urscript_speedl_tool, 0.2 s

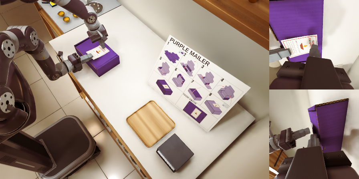R -257 827 687, 74 21 64, -16 98 -13, 0. L -189 811 754, 13 99 6, 89 -14 44, 0. Base. Camera 917, -1 87 49, 100 1 0

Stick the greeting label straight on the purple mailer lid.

speedl(in_tool([-0.001, 0.003, 0.000, 0.00, 0.00, 0.00]), a=5) # right
rq_move(255) # right
speedl(in_tool([0.002, -0.010, 0.063, 0.00, 0.00, 0.00]), a=5) # left
rq_move(255) # left
set_base([0.000, 0.000, 0.00])
